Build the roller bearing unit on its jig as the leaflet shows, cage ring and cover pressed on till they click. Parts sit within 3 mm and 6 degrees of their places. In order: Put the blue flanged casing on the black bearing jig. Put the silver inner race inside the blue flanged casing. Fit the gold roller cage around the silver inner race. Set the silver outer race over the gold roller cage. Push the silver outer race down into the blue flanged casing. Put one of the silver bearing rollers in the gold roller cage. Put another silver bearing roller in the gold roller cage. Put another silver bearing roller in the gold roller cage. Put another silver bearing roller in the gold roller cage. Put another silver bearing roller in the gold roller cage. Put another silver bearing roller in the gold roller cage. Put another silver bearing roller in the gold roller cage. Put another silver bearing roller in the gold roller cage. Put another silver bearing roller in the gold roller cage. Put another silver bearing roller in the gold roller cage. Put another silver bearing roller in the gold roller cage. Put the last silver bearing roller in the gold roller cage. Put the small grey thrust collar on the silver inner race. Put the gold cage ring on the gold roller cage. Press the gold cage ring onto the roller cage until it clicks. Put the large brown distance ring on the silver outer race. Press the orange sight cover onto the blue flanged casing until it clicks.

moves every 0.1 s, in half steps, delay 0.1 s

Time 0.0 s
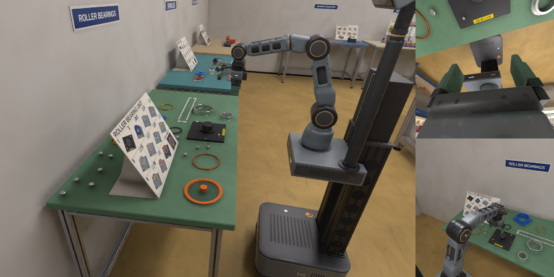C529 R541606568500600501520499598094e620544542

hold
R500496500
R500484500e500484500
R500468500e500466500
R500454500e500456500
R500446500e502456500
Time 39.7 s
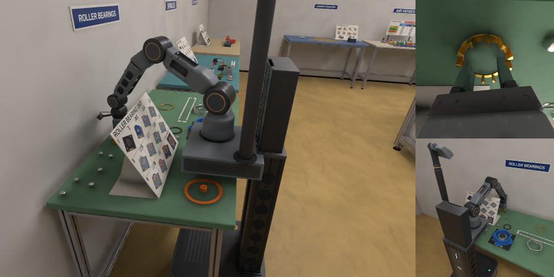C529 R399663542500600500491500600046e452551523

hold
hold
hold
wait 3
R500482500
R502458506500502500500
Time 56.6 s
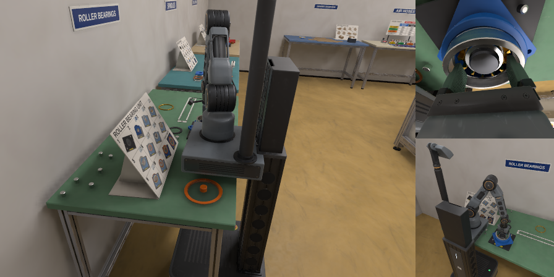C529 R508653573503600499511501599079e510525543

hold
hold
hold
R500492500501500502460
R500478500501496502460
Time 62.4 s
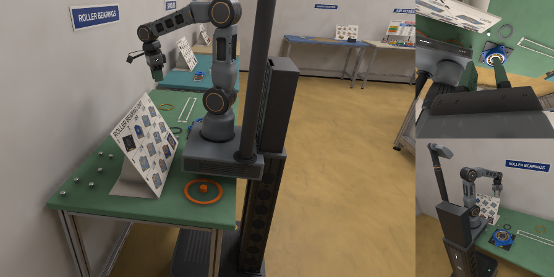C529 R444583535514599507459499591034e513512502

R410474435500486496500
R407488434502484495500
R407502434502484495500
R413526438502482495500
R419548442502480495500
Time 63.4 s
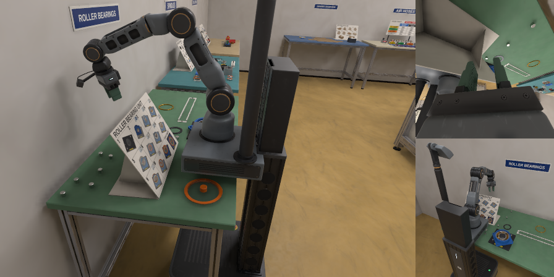C529 R405606508520596518433500574034e474524500

R470612479503486497500
R476614484504486499500
R482614488504488499500
R485616489503488497500
R488614492501488497500
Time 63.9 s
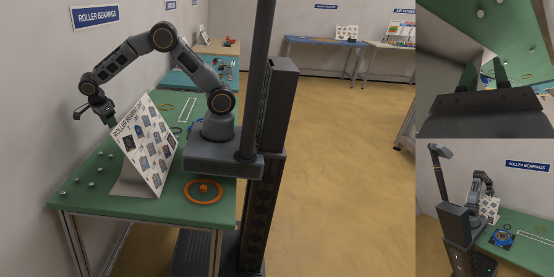C529 R400632504521595523425500567034e459537497

R494612496502488499500
R497604497502490499500
R497576499502492499500
R499548498502494499500
R500524500
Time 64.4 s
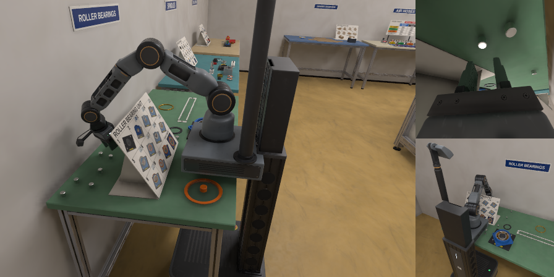C529 R399655503520594527420500560034e449550495

R500512500
hold
hold
hold
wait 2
R500516500
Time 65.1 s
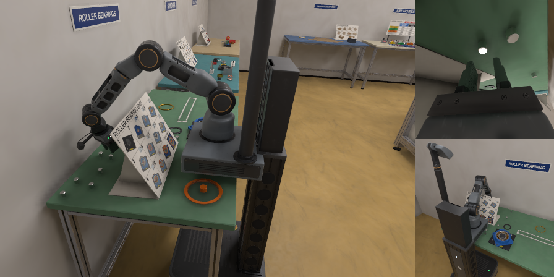C529 R398656503520594527420500560034e449551495

R500534500500500500493
R500536500
R500526500
R501514502
hold
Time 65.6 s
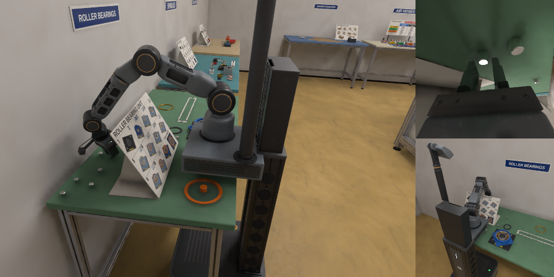C529 R398663504520594527420500560027e446555495

R500500500
R502500499500500500481
hold
R500500500
hold
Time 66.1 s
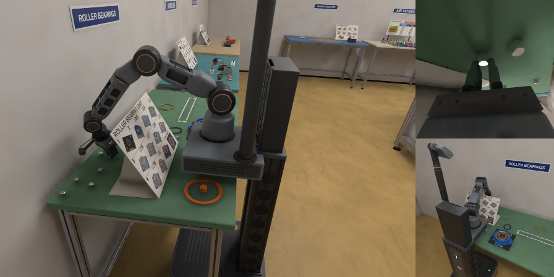C529 R398663503520594527420500560017e446555495

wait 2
R500480500500502500500
R500456500500504500500
R503426501500508500500
R506404504500510500500
R509392507500512500500
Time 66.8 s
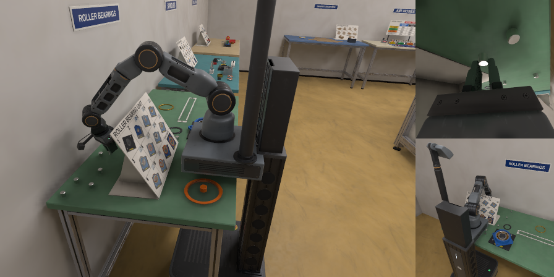C529 R399652504521594526422500563017e452546496

R514390509499514498500
R518390512501516497500
R522392517502516499500
R530394521500514500500
R536396525499514498500
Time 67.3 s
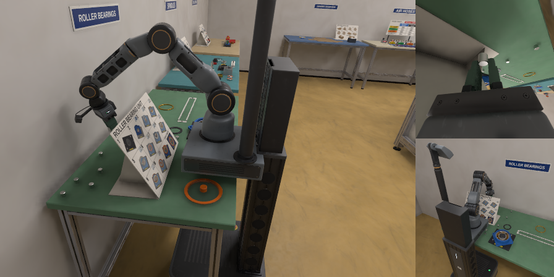C529 R405620507524594523432499573017e465531499

R540400531499516498500
R546404535499516498500
R554408539502516499500
R557414542502516499500
R563420546499516498500
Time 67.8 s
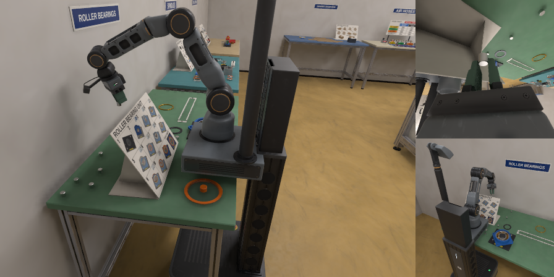C529 R416598515527594520442499581017e483520503

R567428551499516498500
R573434555501516497500
R576442556502516499500
R580452561500516500500
R585462563499516498500
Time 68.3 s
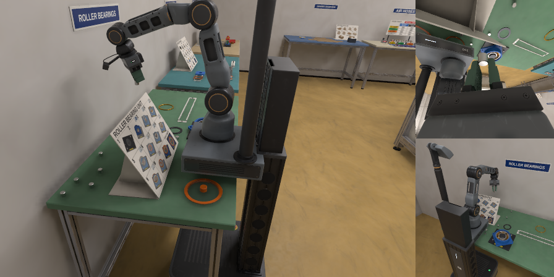C529 R435580529529594515455500589017e502514504

R588478564501518497500
R589494566502518499500
R589512566502518499500
R588526564502516499500
R583542562501516497500
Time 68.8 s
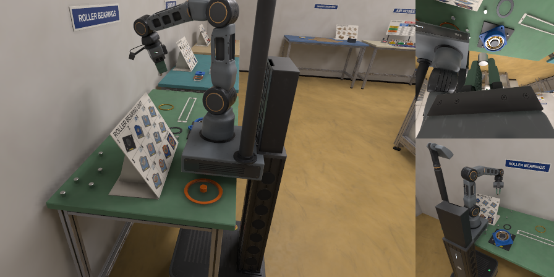C529 R459578545532594510470500595017e516512501

R579552559499516498500
R574562557500514500500
R573568553502514499500
R569576550502514499500
R564580548502514499500
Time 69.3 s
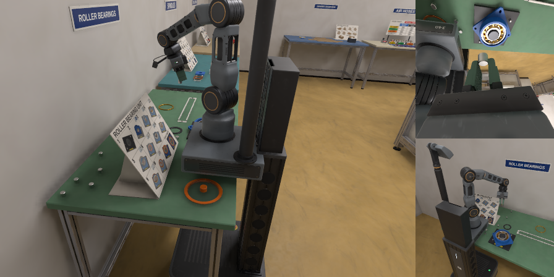C529 R479593560533594505483500599017e515512503

R558586544502514499500
R554590539500514500500
R548596535500514500500
R542600531502514499500
R534604525502516499500
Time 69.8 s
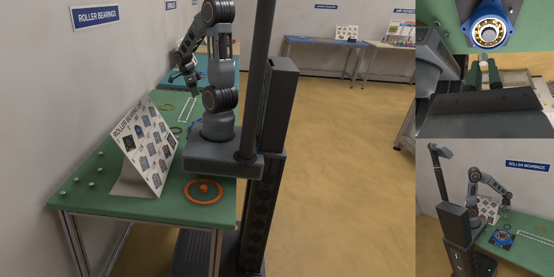C529 R493617570534594500497501600017e507515518

R527606519502516499500
R520606513500514500500
R512600508500512500500
R506574504501510502500
R501546502
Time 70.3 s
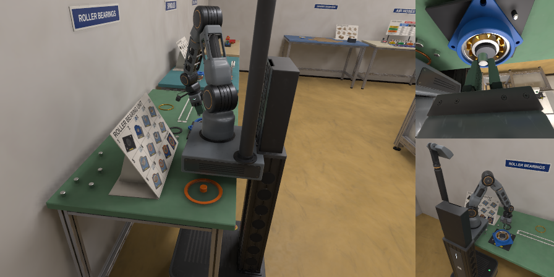C529 R499643574534594496510501600017e499524539

R500522500502502499500
R499512498
hold
hold
hold
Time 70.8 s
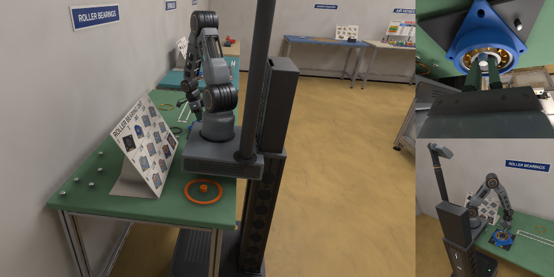C529 R499648574534594496511500599017e497526541

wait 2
R502508499
R504518499
R502522499
R500520500
R500518500
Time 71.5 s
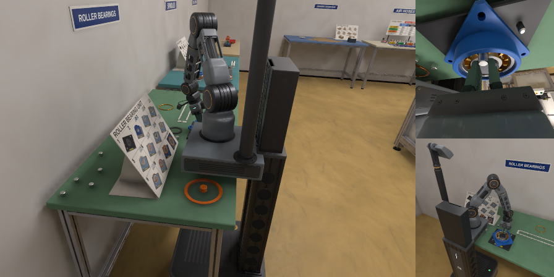C529 R499652574534594496511500599017e496529545

R500518500
hold
hold
hold
R500500500
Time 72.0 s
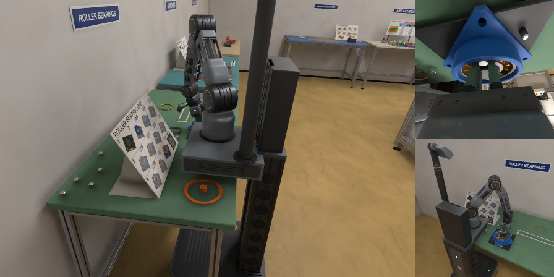C529 R499655574534594496511500599017e495530546

R500500500500500500510
R500500500500500500507
hold
hold
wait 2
R500496500
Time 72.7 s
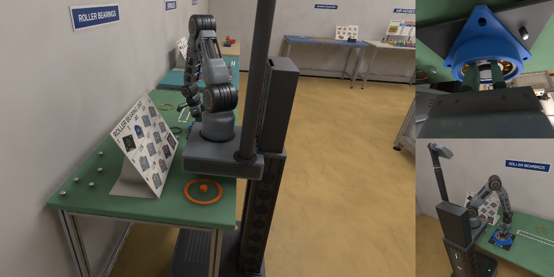C529 R499655574534594496511500599024e495530546

R500482500
R500460500
R498432501
R498408501500500500511
R495396498
